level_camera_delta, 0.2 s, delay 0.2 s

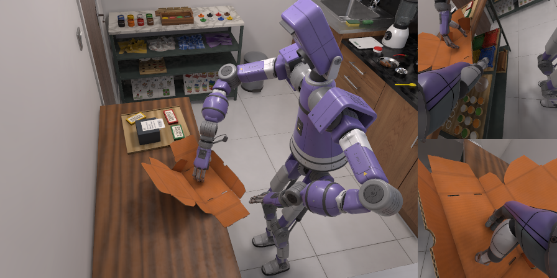R 6 1170 1036, 2 100 7, -33 7 -94, 60, tips 15 9 125, 21 84 126, 4 84 125, -12 85 121. L 298 1147 807, 10 99 -10, 72 -14 -68, 27, tips 55 -104 75, 26 -139 102, 4 -153 102, -18 -145 98. Base. Camera 2030, 2 67 74, 100 -2 0

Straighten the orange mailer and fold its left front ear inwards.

R500504501501501499504t500500500i500506500m500503501r500500500 L489547501497500497502t501500500i501495494m500500500r500500500 B500500500
